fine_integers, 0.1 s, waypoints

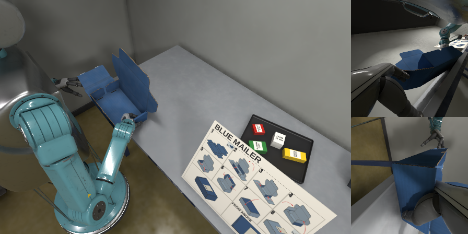R 387 -112 802, 72 -1 -70, 1 100 0, 5, tips 13 38 124, 21 59 124, 4 58 124. L 279 254 824, 65 -54 -54, -33 43 -84, 96, tips 15 12 123, 21 -104 125, 3 -106 125. Base. Camera 98 -679 1622, 42 45 -79, 74 -68 1
38667,-11171,80167,157,23417,-32,543,1276,3818,12387,2101,5942,12429,442,5780,12435,27871,25413,82379,-8849,22415,-11653,9600,1479,1211,12296,2125,-10415,12477,346,-10600,12527,0,0,0

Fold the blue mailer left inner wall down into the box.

38583,-10929,79194,-120,23229,-845,0,1769,6183,11285,2001,4836,11926,446,5235,12146,27941,25430,82333,-9033,22369,-11545,9600,1523,1132,12334,2139,-10516,12445,350,-10745,12500,1,-9,-2
